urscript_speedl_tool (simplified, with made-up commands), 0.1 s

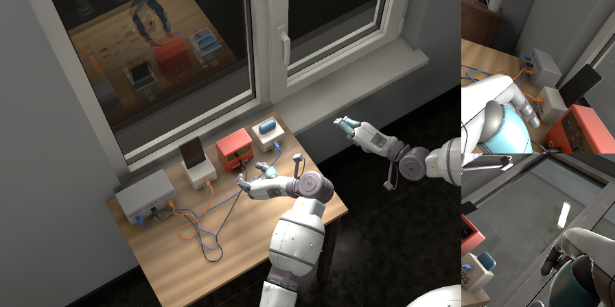R 234 1815 1025, -53 58 62, -58 -78 23, 27, tips 24 26 133, 25 91 135, 8 54 93. L -60 1868 913, -39 55 74, 85 -9 52, 27, tips 21 -25 153, 22 -91 155, 9 -54 93. Base. Camera 1946, -6 88 46, 100 7 0

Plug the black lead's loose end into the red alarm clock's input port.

right: speedl(in_tool([-0.003, 0.000, -0.006, 0.00, 0.00, 0.00]), a=5)
right: rq_move(197)
right: set_thumb([0.000, 0.000, 0.000])
right: set_index([0.000, 0.000, 0.000])
right: set_middle([0.000, 0.000, 0.000])
left: speedl(in_tool([0.039, -0.017, -0.175, 0.00, 0.00, 0.00]), a=5)
left: rq_move(197)
left: set_thumb([0.000, 0.000, 0.000])
left: set_index([0.000, 0.000, 0.000])
left: set_middle([0.000, 0.000, 0.000])
set_base([0.000, 0.000, 0.00])
